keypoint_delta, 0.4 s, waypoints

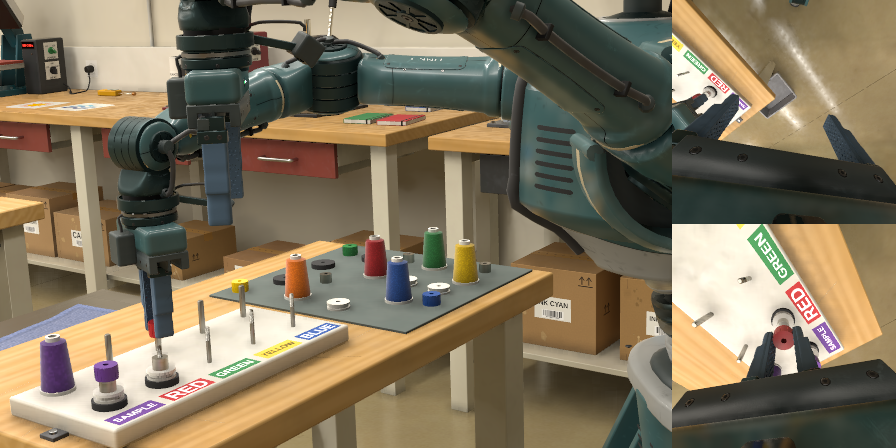R -224 386 1231, 0 100 0, 47 0 -88, 23. L -111 199 1013, 0 100 0, 0 0 -100, 110. Base. Camera 479, -1 22 98, 100 5 0

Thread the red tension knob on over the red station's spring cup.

R497507500510499480489499521 L500500501
